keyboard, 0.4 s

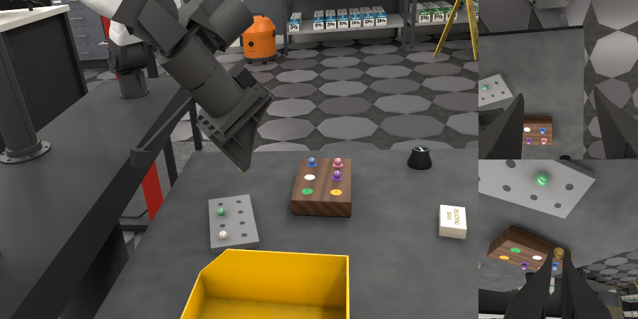R -28 292 563, 49 83 26, -42 -3 91, 11. L -103 196 711, 6 100 -4, 16 3 99, 75. Camera 363, -5 45 89, 99 10 0

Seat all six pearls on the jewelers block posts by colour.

R> d68 r5 s4 e4 j2 x3
